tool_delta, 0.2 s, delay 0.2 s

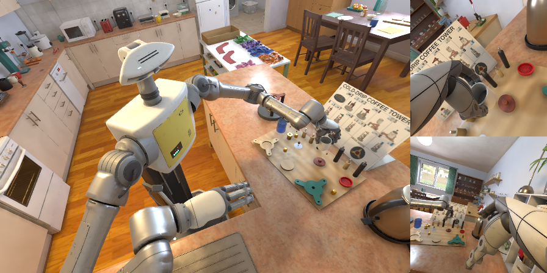R -1 511 258, 44 77 46, 85 -52 5, 104, tips 9 -10 133, 25 112 135, 7 113 135, -11 113 131. L 511 776 652, 1 100 0, -100 1 0, 49, tips 13 -18 134, 26 -83 135, 7 -84 135, -11 -46 60. Base. Camera 927, -9 71 70, 99 13 0

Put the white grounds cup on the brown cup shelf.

R500500500t500500500i500500500r500500500 L401531475499499490485t501479496i499510499m500511498r500501501 B500500500
